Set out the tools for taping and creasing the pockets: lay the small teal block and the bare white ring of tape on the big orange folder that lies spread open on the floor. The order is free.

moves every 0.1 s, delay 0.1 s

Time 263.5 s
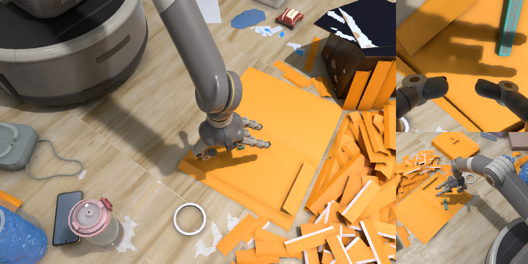C558 R511693346509600503595490530031t500472658i530624657m500526660r470622659e456562402

R469500457499503501500
R468500456500503501500e486513480
R468500456500503501500
R469501457499503501500
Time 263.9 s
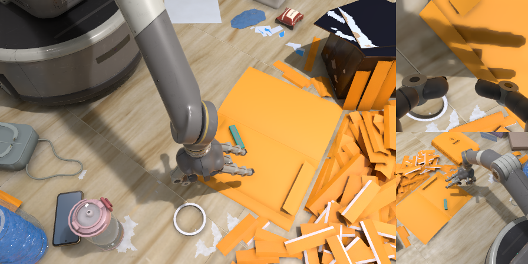C558 R497693327508600503596492526031t500472658i530624657m500526660r470622659e449568393

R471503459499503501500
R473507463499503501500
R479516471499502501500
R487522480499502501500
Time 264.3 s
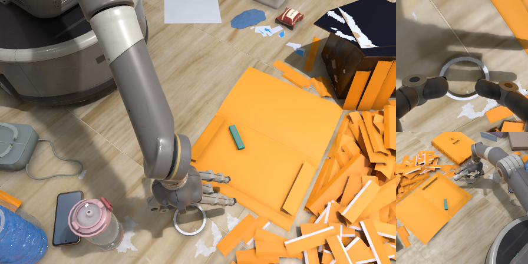C558 R485695309506600501597494522031t500472658i530624657m500526660r470622659e443578384

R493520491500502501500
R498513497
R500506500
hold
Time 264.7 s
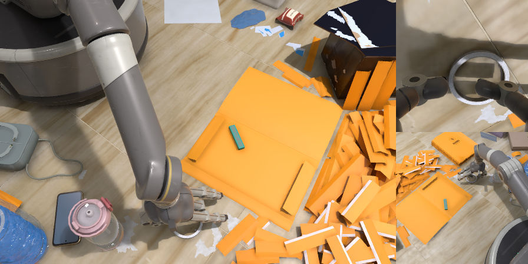C558 R482703306505600502598495520031t500472658i530624657m500526660r470622659e442585382

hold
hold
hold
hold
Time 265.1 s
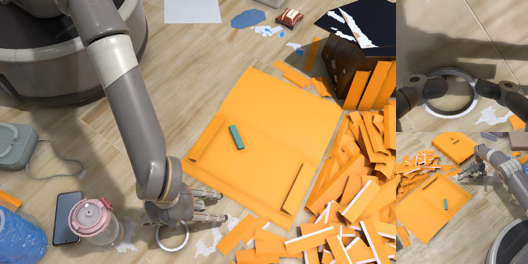C558 R482703306505600501598495520031t500472658i530624657m500526660r470622659e442585382

R500495499500503500500
R500489499500506500500
R501487499500511500500
R501489499500515500500
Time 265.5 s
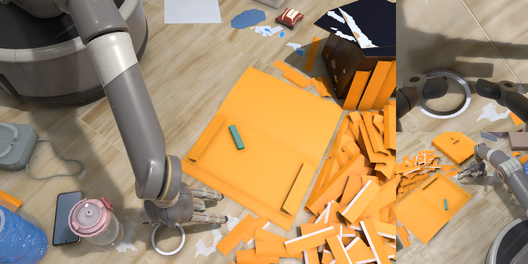C558 R482700305505600501599495513031t500472658i530624657m500526660r470622659e443582383

R501493499500517500500
R501496498500518500500
R499499497500518500500
R495500496500518500500
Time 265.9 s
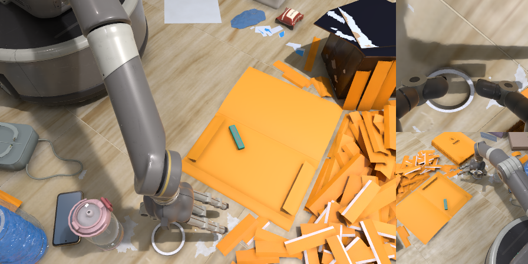C558 R483697305505600500599495486031t500472658i530624657m500526660r470622659e444581384

R489500496500519500500
R483501495500518500500
R480505495500517500500
R481511496500516500500
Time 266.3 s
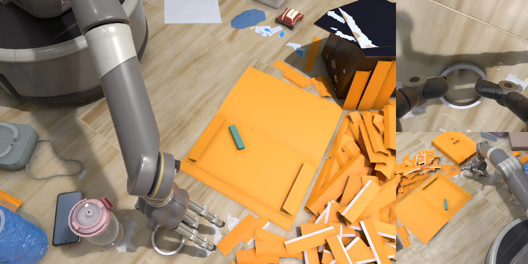C558 R477698303505600498591495459031t500472658i530624657m500526660r470622659e443580384

R488513497500512500500e502508500
R496512499500507500500e504510501
R500507500e502506500
Re500501500
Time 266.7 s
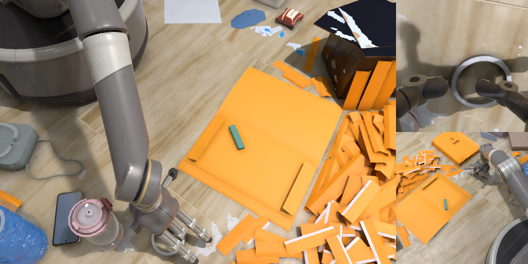C558 R473703302505600498583495445031t500472658i530624657m500526660r470622659e444583384

hold
hold
R498502500500507500500t500505500m500495500r500503497
R495504499500514500500
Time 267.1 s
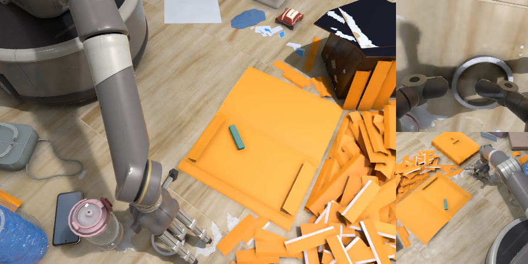C558 R472703302505600497581494442029t500473658i530624657m500525660r470622660e444583384

R494508498500516500500m500495500
R495509498500515500500t500503500m500495500
R498510500500510500500t500503500m500495500
R500509500500504500500t500503500m500495500
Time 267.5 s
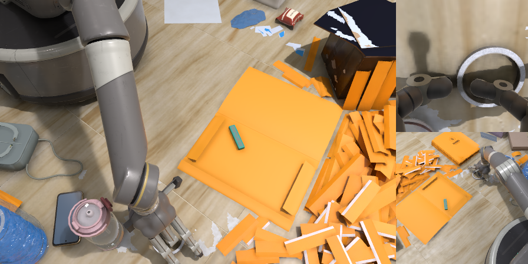C558 R470707301504600496567495426018t500477658i530624657m500518660r470621660e444586384

R500505500t500504500m500495500
Rt500504500m500495500
Rt500504500m500495500
Rt500504500m500495500
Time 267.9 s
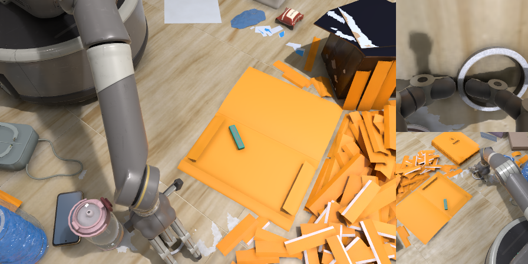C558 R470708301504600497566495425008t500481658i530624657m500512660r470621660e444587384

Rt500504500m500495500
Rt500505500m500496500
Rt500501499i500500501m500498498r500503497
R500501500t500502498i500496504m500494496r500501499
Rt500504496i500493506m500491494r500497503
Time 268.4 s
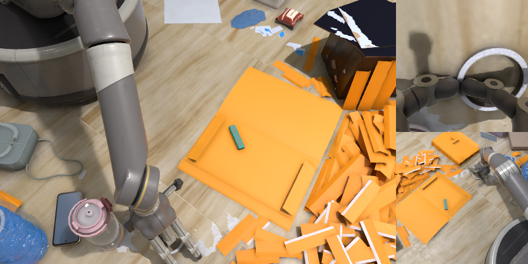C558 R470708301504600496566495425003t500484658i530625657m500510661r470621661e444587384

R500500500i500493506r500493505
R500495500t500506497i500492506m500491495r500492506
R500489500i500492506r500492506
R500481500i500492506r500492505
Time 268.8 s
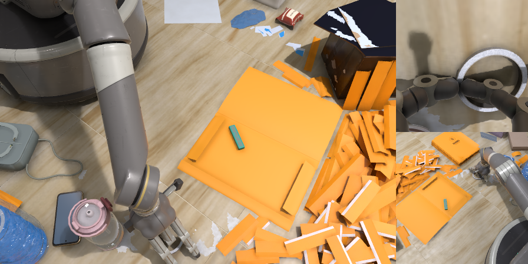C558 R470707301504600496566495425001t500484657i530616664m500508659r470613667e444585384

R500476500i500492505r500494504
R500478499i500492505
R500486500500501501500i500492505r500496502
R500494500i500492504r500497502
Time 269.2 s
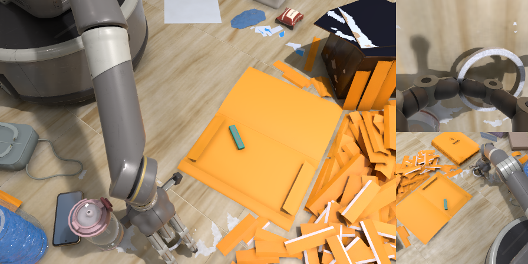C558 R470698301504600496566494425001t500484657i530606671m500508659r470606671e445578386

hold
Ri500496502r500497501
Ri500495502r500499500
R500499500r500499500
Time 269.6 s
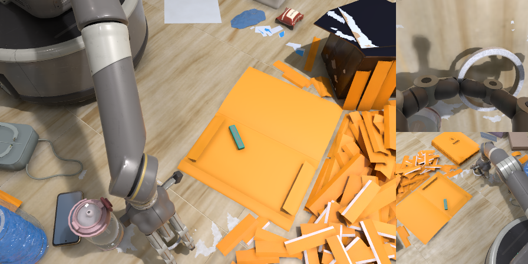C558 R470697301503600496566495425001t500484657i530599675m500508659r470602674e445578386

R500492500500499500500r500496502
R501483501
R507471505500497499500
R514465512500496499500
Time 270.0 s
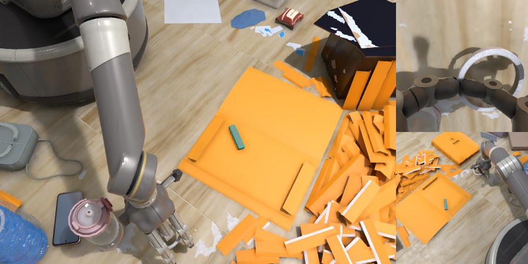C558 R471692301503600496567495426001t500484657i530595676m500508659r470599675e445572387

R526470521499495499500
R535483529499494500500r500498500
R540493533500494500500
R541497534500494500500r500498501e520493524
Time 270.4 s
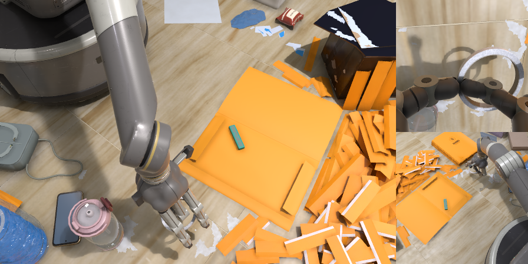C558 R483681312505600495573493432001t500485657i530595676m500508659r470596676e451562396

R541499534499494499500e520494524
R541500535499494499500
R541500534500494499500
R541500534500494499500
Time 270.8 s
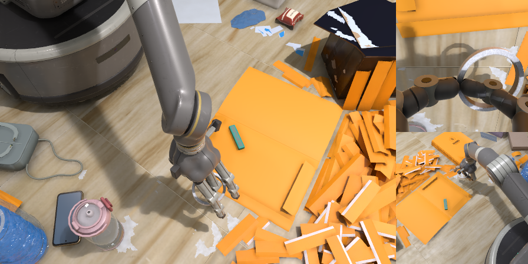C558 R501681327507600494579491439001t500485657i530595676m500508659r470595676e459560406

R540501533499495499500
R538505532499495499500
R533512527500495499500
R526519521500495499500
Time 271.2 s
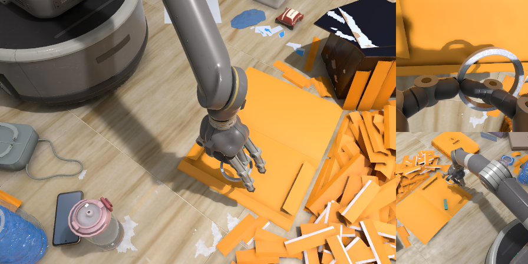C558 R519683341509599494583489446001t500485657i530595676m500508659r470595676e465562414

R517524514500496499500
R511525509500497499500
R505525505500498499500
R503522502
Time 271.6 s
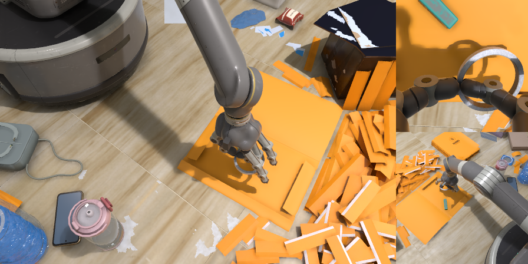C558 R526693347510599495586489450001t500485657i530595676m500508659r470595676e468570414

R501520500500499499500
R500520500
R500519500499499499500e504514499
R500517501
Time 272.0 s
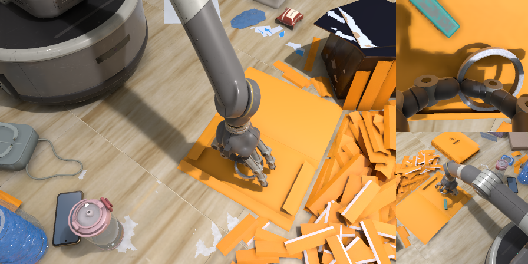C558 R526703347511599495587488452001t500485657i530595676m500508659r470595676e469576413

R500512500
R500508499500500500500
hold
R500501501
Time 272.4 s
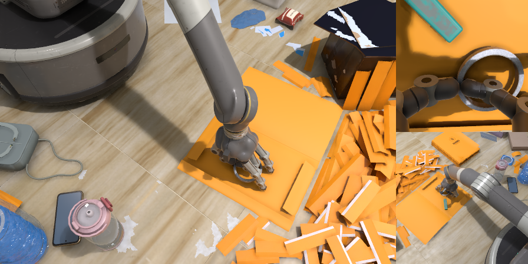C558 R526708347511599494587488452001t500485657i530595676m500508659r470595676e469579412

hold
hold
R500500500
hold
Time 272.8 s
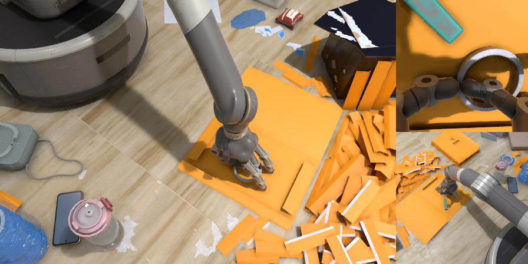C558 R526708347511599494587488452001t500485657i530595676m500508659r470595676e469579412

hold
hold
hold
hold
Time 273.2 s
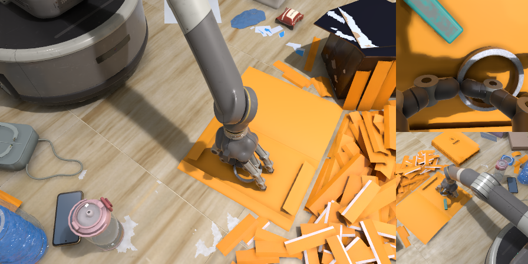C558 R526708347511599494587488452001t500485657i530595676m500508659r470595676e469579412

Rm500490495r500499500
Rt500502498i500506498m500495496r500505497
Rt500495500i500518490m500506499r500516491
Rt500489500i500522486m500515500r500521487
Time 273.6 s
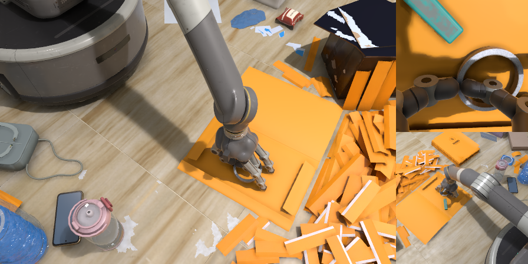C558 R526708347511599494587488452003t500483657i530602673m500509659r470601673e469579412

R500499500t500488501i500521485m500517501r500520487
Ri500514490r500515489
Ri500508494r500510492
Rt500499500i500503497m500502500r500505496
